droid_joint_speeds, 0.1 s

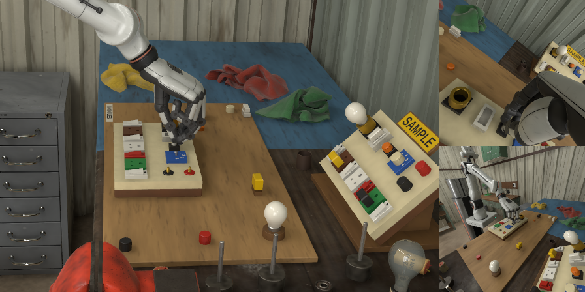R joints 15 -1 120 -7 28 -7, 592 -118 88, -1 0 -100, 97 -26 -1, 0, tips 21 61 175, 33 73 178, 9 73 177, -15 61 80, -32 59 73. Torso joints 329. Base. Camera 56 -1556 755, 37 83 -41, 92 -38 6

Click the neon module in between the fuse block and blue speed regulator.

[-0.18, 0.04, -0.29, -0.31, 0.30, 0.27, 0.86, -0.005, -0.095, 0.014, 0.004, 0.074, 0.011, -0.001, 0.058, 0.008, 0.001, -0.001, 0.028, -0.001, -0.007, 0.030, 0.003, 0.000, 0.000, 0.00]
